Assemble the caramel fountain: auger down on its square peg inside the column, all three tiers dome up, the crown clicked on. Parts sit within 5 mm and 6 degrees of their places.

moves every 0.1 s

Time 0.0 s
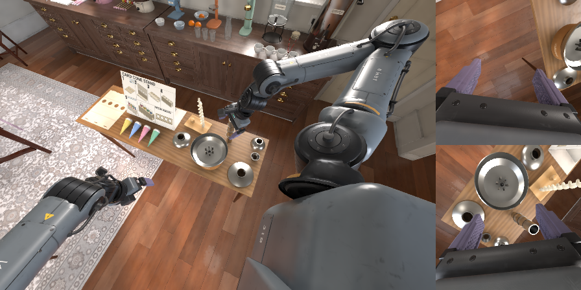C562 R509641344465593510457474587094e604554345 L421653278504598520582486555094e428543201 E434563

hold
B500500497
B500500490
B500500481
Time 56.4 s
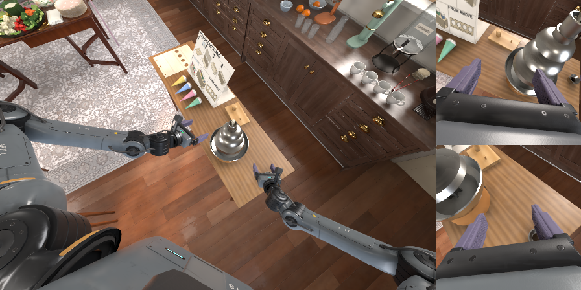C569 R559694293503563578600501496080e613604208 L477658331557558559572500430094e370579293 E525569

R532537479499505499500
R529534481499505500500
R522526485499504500500
R515518490499502500500e498508490
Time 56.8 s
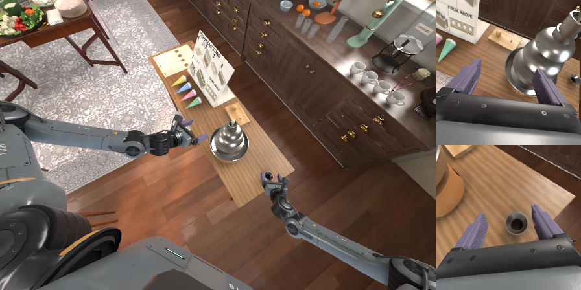C569 R571708285508564576599500489080e612609203 L477658331557558559572500430094e370579293 E525569

R507509495
hold
hold
R501508503
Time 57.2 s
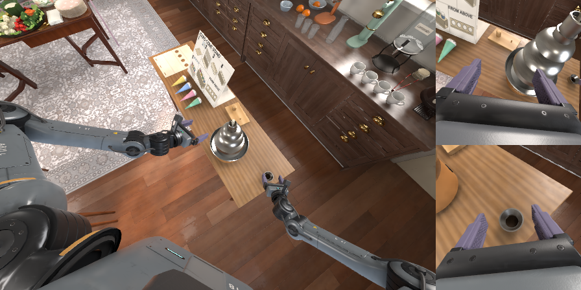C569 R573711284509564576599500489080e612611201 L477658331557558559572500430094e370579293 E525569

R501517506
R500522508
R500524508
R500520507
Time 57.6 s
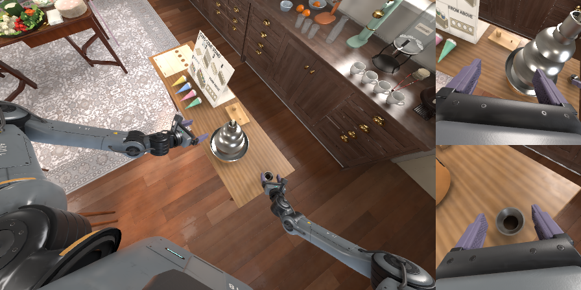C569 R574720287509564576599500489080e607616204 L477658331557558559572500430094e370579293 E525569

R500515505
R501508503
hold
hold
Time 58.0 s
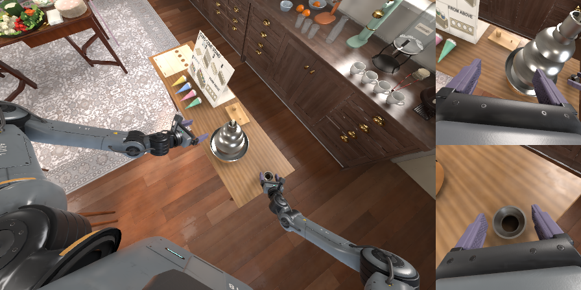C569 R574724288509564576599500489080e605619206 L477658331557558559572500430094e370579293 E525569

R500500500500500500460
R500500500500500500460
R500500500500500500460
hold
R500500500500500500460
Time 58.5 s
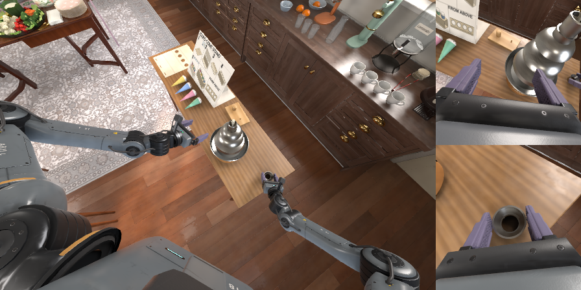C569 R574724288509564576599500489057e605619206 L477658331557558559572500430094e370579293 E525569

R500500500500500500460
R500500500500500500490
R500500500500500500490
R500500500500500500490
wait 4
R499488501
R498475502
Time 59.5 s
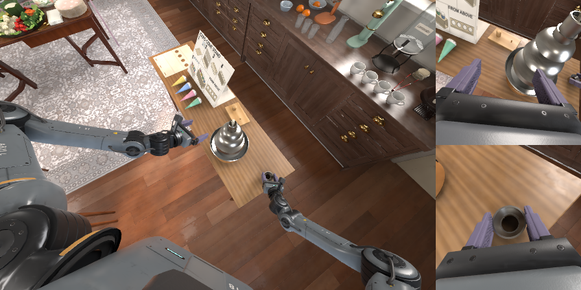C569 R573722288509564576599500489056e606618205 L477658331557558559572500430094e370579293 E525569

R495466505500499500500
R488462510500497500500e514479502
R481459514500496500500e512479506
R478457517500496500500e510480505
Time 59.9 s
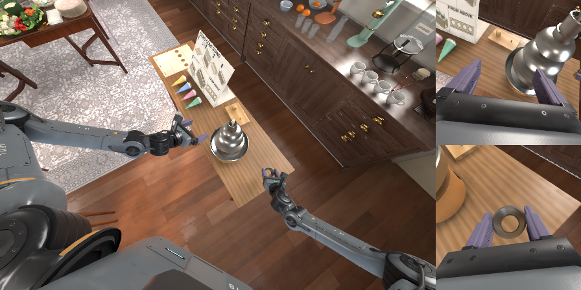C569 R568705292506564576600500492056e612609206 L477658331557558559572500430094e370579293 E525569

R477457517500495500500e508481507
R477457517500495500500
R477457518500495500500
R477457518500495501500
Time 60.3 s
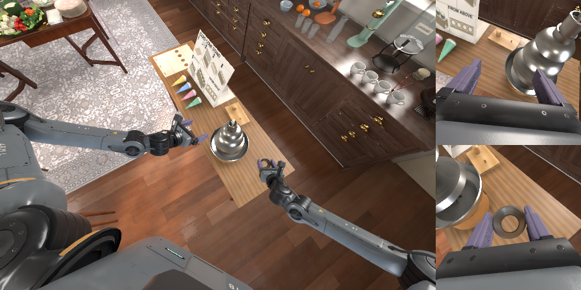C569 R558686300501564577600500500056e615601209 L477658331557558559572500430094e370579293 E525569

R477457517500495501500
R477457517500496500500
R477457517500496500500e498483518
R477457518500495500500
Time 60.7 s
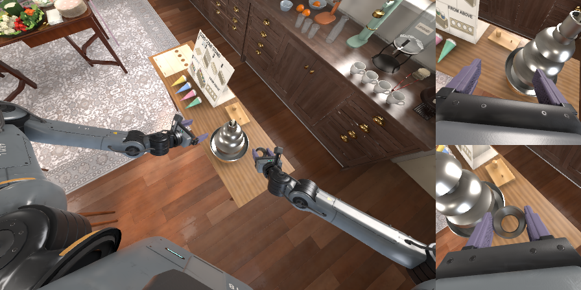C569 R548666308495564577600500507056e615593215 L477658331557558559572500430094e370579293 E525569

R478457518500495500500
R477457517499495500500
R477457517499495500500
R477457517500495500500
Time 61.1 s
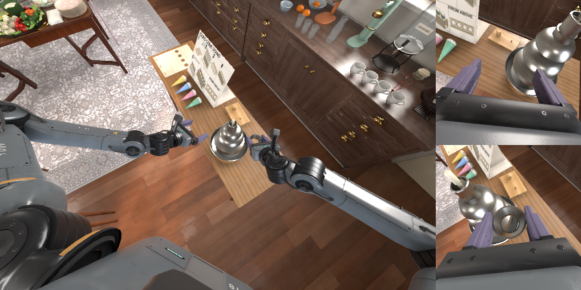C569 R538647315489564576599500515056e613586224 L477658331557558559572500430094e370579293 E525569

R477458517500495500500e487477527
R475460518500496500500
R471465522500496500500
R466474525500495500500
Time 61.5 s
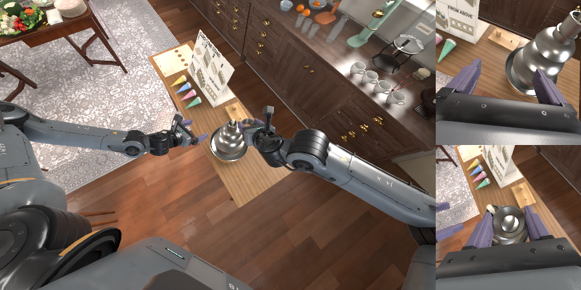C569 R523629325482564575597500523056e604577239 L475657332556558559573500431094e367578292 E525569

R468495524500495500500
R473514520500496500500
R484523511
R495524503
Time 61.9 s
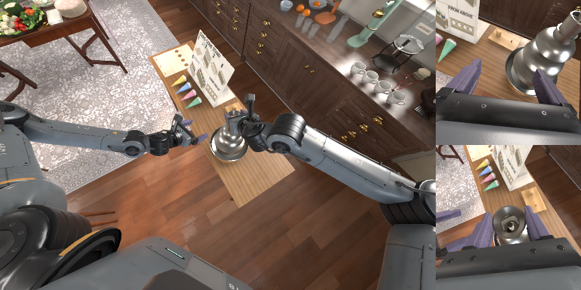C569 R512632333478565573596500528056e595579248 L475657332556558559573500431094e367578292 E525569

R500516500
hold
hold
hold
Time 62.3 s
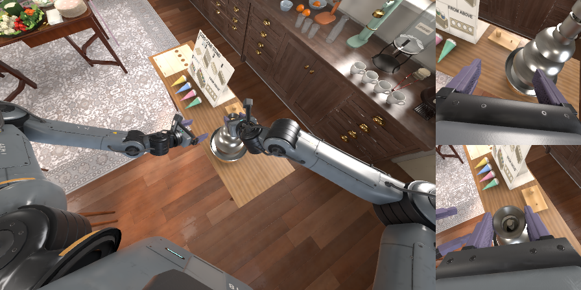C569 R512636333478564573596500528056e595581247 L475657332556558559573500431094e367578292 E525569

hold
R501502500
R501505500
R500506500
R500505500
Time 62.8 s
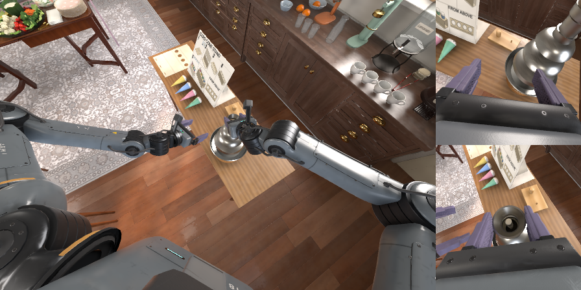C569 R512637333478564573596500528056e595582247 L475657332556558559573500431094e367578292 E525569

R500505500
R500505500
R500505500
R500505500
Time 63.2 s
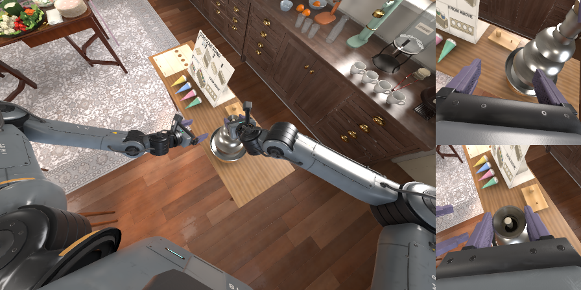C569 R512640334478564573596500528056e595583247 L475657332556558559573500431094e367578292 E525569

R500505500
R500505500
hold
hold
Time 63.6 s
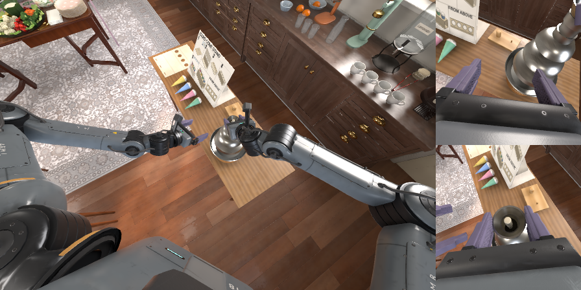C568 R512641334478564574596500528056e595584246 L475658332556558559573500431094e367578292 E525569

R500503499
R500501499
R500500499
R500499500
R500498500
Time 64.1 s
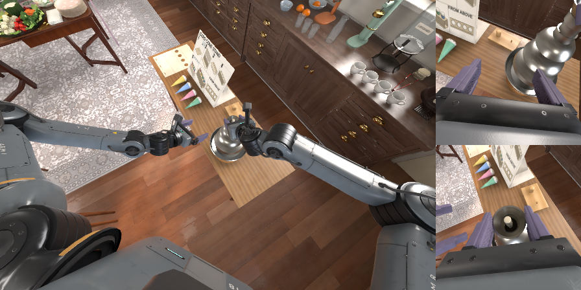C569 R512641334479564573596500528056e595584247 L475657331556558559573500431094e367578292 E525569

hold
hold
R500498500500500500520
hold
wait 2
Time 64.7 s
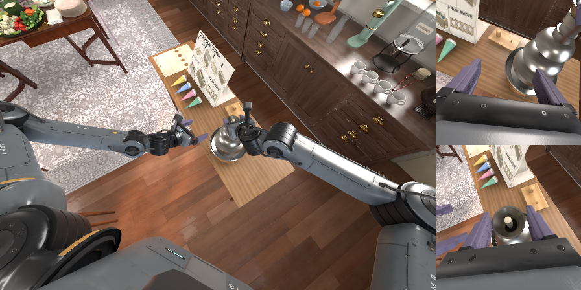C569 R512640334479564573596500528070e595584247 L475657332556558559573500431094e367578292 E525569

R500500500
hold
R500500498
R503492490
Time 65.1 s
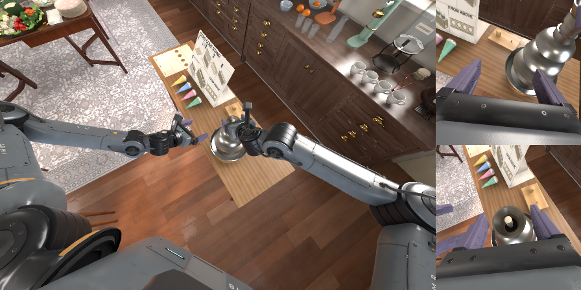C569 R512640333479564573596500528076e595583247 L475657332556558559573500431094e367578292 E525569

R506483481
R510478473e516485488
R514474469500500500518
R522473469
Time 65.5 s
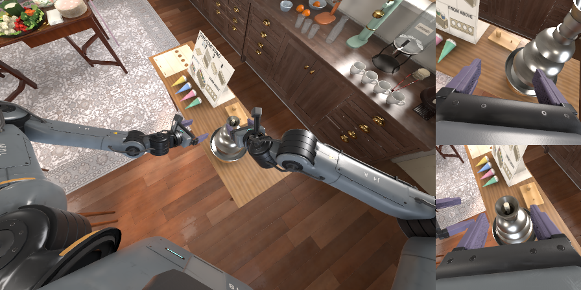C569 R520629319479564574596500527076e603578239 L477658331557557559572500430094e370579293 E525569

R529475470
R526479475
R519486482
R510493491
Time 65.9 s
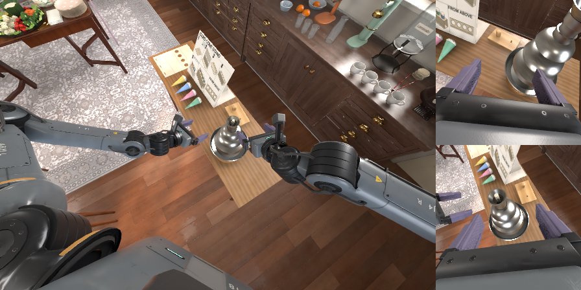C569 R530621310479564574596500527094e613573227 L477658331557558559572500430094e370579293 E525569

R503498497
hold
hold
hold
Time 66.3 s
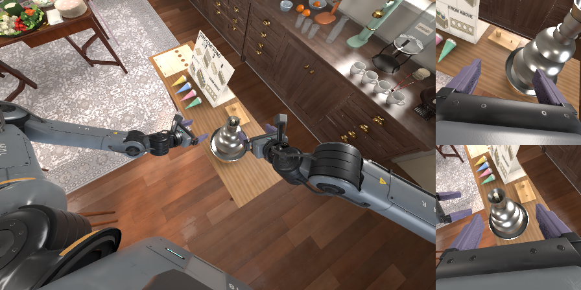C569 R530621309479564574596500527094e613572227 L477658331557558559572500430094e370579293 E525569

hold
hold
hold
hold
